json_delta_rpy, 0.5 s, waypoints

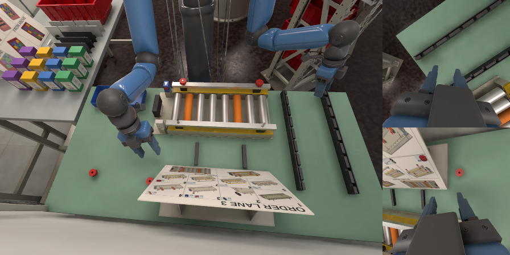R 566 -263 149, 34 18 -92, -1 -98 -19, 52. L 395 437 128, 26 18 -95, 57 -82 0, 41. Base. Camera 777 -104 730, -44 0 -90, 12 99 -6

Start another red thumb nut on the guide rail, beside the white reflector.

{"right": {"position": {"x": 76.0, "y": -35.8, "z": -54.3}, "rotation": {"roll": -11.5, "pitch": -8.1, "yaw": 28.2}}, "left": {"position": {"x": 0.6, "y": -0.2, "z": -0.4}}, "base": {"forward": 0.0, "left": -0.1, "turn_left": 0.0}}
